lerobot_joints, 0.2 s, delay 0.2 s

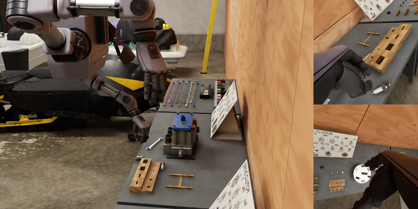R joints 1 118 97 -71 82 -137, 377 -456 1452, -40 23 -89, 71 -54 -46, 96, tips 15 -12 123, 26 105 124, 5 106 125, -16 106 122, -40 102 103. L joints -46 27 113 52 -36 -35, 173 301 911, -8 -14 -99, -87 49 0, 11, tips 15 -35 122, 22 -61 125, 5 -62 124, -11 -40 65, -27 -37 59. Torso joints 698. Base. Camera 575 -1444 1753, -16 93 -33, 99 16 -2
{"right_j1.pos": 0.7, "right_j2.pos": 118.3, "right_j3.pos": 97.2, "right_j4.pos": -70.6, "right_j5.pos": 82.0, "right_j6.pos": -137.3, "right_grip.pos": 100, "right_thumb_x.pos": 15.1, "right_thumb_y.pos": -12.1, "right_thumb_z.pos": 123.1, "right_index_x.pos": 25.9, "right_index_y.pos": 105.4, "right_index_z.pos": 124.4, "right_middle_x.pos": 5.0, "right_middle_y.pos": 106.3, "right_middle_z.pos": 125.3, "right_ring_x.pos": -16.1, "right_ring_y.pos": 106.2, "right_ring_z.pos": 121.7, "right_little_x.pos": -39.7, "right_little_y.pos": 102.0, "right_little_z.pos": 103.2, "left_j1.pos": -45.9, "left_j2.pos": 27.3, "left_j3.pos": 113.3, "left_j4.pos": 52.1, "left_j5.pos": -35.6, "left_j6.pos": -35.4, "left_grip.pos": 12, "left_thumb_x.pos": 15.4, "left_thumb_y.pos": -34.8, "left_thumb_z.pos": 122.4, "left_index_x.pos": 21.7, "left_index_y.pos": -60.5, "left_index_z.pos": 124.5, "left_middle_x.pos": 5.0, "left_middle_y.pos": -61.6, "left_middle_z.pos": 124.2, "left_ring_x.pos": -11.3, "left_ring_y.pos": -39.6, "left_ring_z.pos": 65.2, "left_little_x.pos": -27.0, "left_little_y.pos": -37.1, "left_little_z.pos": 59.0, "t1.pos": 697.6, "forward.pos": 0.0, "left.pos": 0.0, "turn_left.pos": 0.0}

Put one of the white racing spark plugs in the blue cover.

{"right_j1.pos": 0.7, "right_j2.pos": 118.2, "right_j3.pos": 97.2, "right_j4.pos": -70.6, "right_j5.pos": 82.0, "right_j6.pos": -137.3, "right_grip.pos": 100, "right_thumb_x.pos": 15.0, "right_thumb_y.pos": -12.0, "right_thumb_z.pos": 123.1, "right_index_x.pos": 25.9, "right_index_y.pos": 105.4, "right_index_z.pos": 124.4, "right_middle_x.pos": 5.0, "right_middle_y.pos": 106.3, "right_middle_z.pos": 125.3, "right_ring_x.pos": -16.1, "right_ring_y.pos": 106.2, "right_ring_z.pos": 121.8, "right_little_x.pos": -39.7, "right_little_y.pos": 102.0, "right_little_z.pos": 103.2, "left_j1.pos": -38.6, "left_j2.pos": 24.0, "left_j3.pos": 101.6, "left_j4.pos": 61.8, "left_j5.pos": -38.7, "left_j6.pos": -51.7, "left_grip.pos": 19, "left_thumb_x.pos": 14.6, "left_thumb_y.pos": -29.9, "left_thumb_z.pos": 124.6, "left_index_x.pos": 21.6, "left_index_y.pos": -63.2, "left_index_z.pos": 125.4, "left_middle_x.pos": 5.0, "left_middle_y.pos": -63.3, "left_middle_z.pos": 125.1, "left_ring_x.pos": -11.3, "left_ring_y.pos": -39.9, "left_ring_z.pos": 66.2, "left_little_x.pos": -27.0, "left_little_y.pos": -37.5, "left_little_z.pos": 59.6, "t1.pos": 697.7, "forward.pos": -0.2, "left.pos": -0.1, "turn_left.pos": 0.0}
